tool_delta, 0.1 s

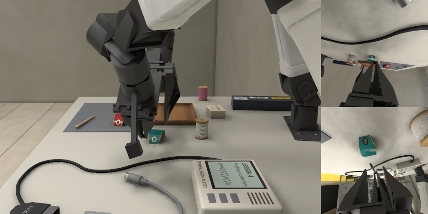R -11 240 815, -12 75 -65, 98 -2 -20, 44. L -33 247 736, 13 71 69, -98 0 19, 7. Camera 297, 0 25 97, 100 0 0

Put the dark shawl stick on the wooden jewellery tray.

R500499501501500500500 L500500500500500500493
